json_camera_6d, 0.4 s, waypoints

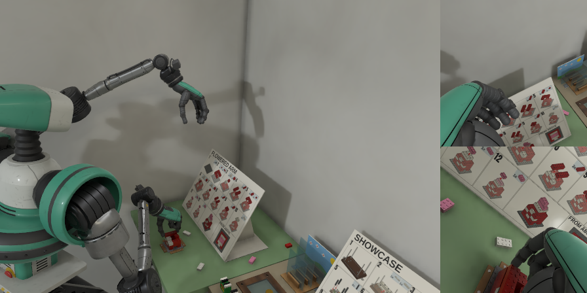R -192 328 1349, -4 92 40, 87 -17 47, 27, tips 15 18 124, 15 76 125, 7 45 63, -10 42 56, -22 42 51. L -91 -91 1203, 2 100 4, -91 3 -42, 45, tips 15 -17 124, 21 -77 125, 4 -77 125, -13 -77 122, -28 -80 109. Base. Camera 878, 3 -92 -38
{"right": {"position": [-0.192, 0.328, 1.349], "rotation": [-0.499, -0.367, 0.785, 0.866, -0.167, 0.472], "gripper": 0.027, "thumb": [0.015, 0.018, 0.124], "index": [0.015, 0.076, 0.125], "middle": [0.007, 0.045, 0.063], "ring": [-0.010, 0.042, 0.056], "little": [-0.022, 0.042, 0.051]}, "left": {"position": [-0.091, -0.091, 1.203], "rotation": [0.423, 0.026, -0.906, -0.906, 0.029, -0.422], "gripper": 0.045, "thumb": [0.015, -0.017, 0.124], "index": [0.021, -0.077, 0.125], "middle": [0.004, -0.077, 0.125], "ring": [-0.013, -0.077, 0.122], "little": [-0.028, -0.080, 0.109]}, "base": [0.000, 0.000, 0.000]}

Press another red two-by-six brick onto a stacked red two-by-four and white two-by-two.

{"right": {"position": [-0.190, 0.334, 1.349], "rotation": [-0.498, -0.367, 0.786, 0.866, -0.166, 0.472], "gripper": 0.012, "thumb": [0.016, 0.029, 0.122], "index": [0.016, 0.063, 0.123], "middle": [0.007, 0.044, 0.063], "ring": [-0.010, 0.042, 0.056], "little": [-0.021, 0.041, 0.051]}, "left": {"position": [-0.091, -0.091, 1.203], "rotation": [0.423, 0.026, -0.906, -0.906, 0.029, -0.422], "gripper": 0.045, "thumb": [0.015, -0.017, 0.124], "index": [0.021, -0.078, 0.125], "middle": [0.004, -0.077, 0.125], "ring": [-0.013, -0.077, 0.122], "little": [-0.028, -0.079, 0.109]}, "base": [0.000, 0.000, 0.000]}
